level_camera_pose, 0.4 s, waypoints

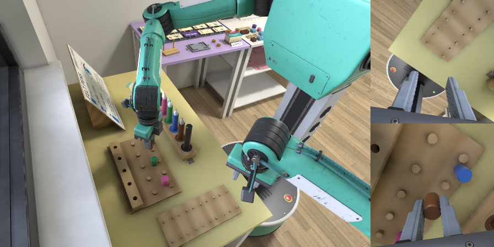R -77 650 511, 0 100 0, 37 0 93, 22. L 202 532 308, 10 98 15, -84 0 54, 40. Base. Camera 733, 6 72 69, 100 -8 0
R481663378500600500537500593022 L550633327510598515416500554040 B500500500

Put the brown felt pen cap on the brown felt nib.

R495642387500600500494500600000
